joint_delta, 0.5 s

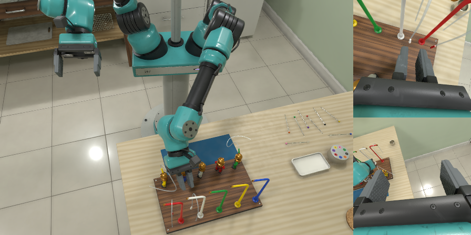R joints 8 4 108 130 -3 27, 604 -335 417, 90 -2 -43, 0 -100 4, 94. L joints -20 65 56 109 -41 78, 845 -41 128, 72 17 -68, 27 -96 4, 17. Camera 1186 -109 935, -60 6 -79, 9 100 1

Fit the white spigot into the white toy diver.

R500500500501500499500 L510524472496509496500
